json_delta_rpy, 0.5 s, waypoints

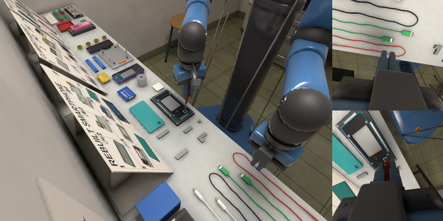R 342 13 102, 0 -1 -100, -93 36 0, 13. L 381 331 118, 0 0 -100, 0 -100 0, 7. Base. Camera 693 349 605, -38 -50 -78, -78 63 -2

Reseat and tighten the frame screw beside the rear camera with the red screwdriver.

{"right": {"position": {"x": 0.2, "y": 0.1, "z": -2.9}, "rotation": {"roll": 0.2, "pitch": 0.1, "yaw": 66.9}, "grip": 0.00}, "left": {"position": {"x": 0.0, "y": 0.0, "z": 0.2}, "grip": 0.09}, "base": {"forward": -0.1, "left": 0.1, "turn_left": 0.0}}
